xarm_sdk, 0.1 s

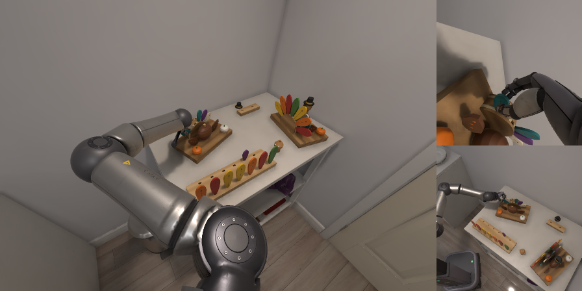R 350 -627 951, -17 -43 -89, 89 -45 5, 19, tips 12 24 105, 20 55 106, 5 55 106, -9 34 55. Base. Head -78 45. Camera 68 -82 1455, 15 -69 -71, -98 -21 0
arm.set_servo_cartesian([350.3, -627.2, 951.4, 177.0, 27.6, 61.8])
arm.set_gripper_position(198)
arm.move_thumb(11.9, 23.7, 105.1)
arm.move_index(19.7, 54.9, 105.6)
arm.move_middle(5.3, 55.2, 105.8)
arm.move_ring(-8.6, 33.5, 55.4)
base.move(0.0, 0.0, 0.0)
head.move(-77.8, 45.0)

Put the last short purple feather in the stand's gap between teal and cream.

arm.set_servo_cartesian([353.6, -613.3, 969.2, 177.5, 27.2, 61.5])
arm.set_gripper_position(200)
arm.move_thumb(12.9, 23.7, 104.1)
arm.move_middle(5.3, 55.3, 105.8)
arm.move_ring(-8.6, 33.5, 55.6)
